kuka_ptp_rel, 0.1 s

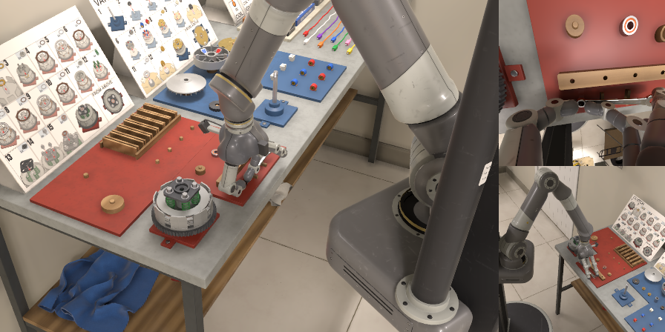R joints -41 28 -24 126 -2 31 75, 478 114 18, 7 -13 -99, 38 -91 14, 9, tips 0 -18 158, 30 120 161, 0 14 159, -30 120 161. Torso joints 754. Base. Camera -366 689 862, 65 -45 -61, -57 -82 1

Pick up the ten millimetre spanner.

GRIP(0.0)
SET_thumb({thumb_x 0.0, thumb_y 1.2, thumb_z -0.1})
SET_index({index_x 0.0, index_y -2.9, index_z 2.5})
SET_ring({ring_x 0.0, ring_y -2.9, ring_z 2.4})
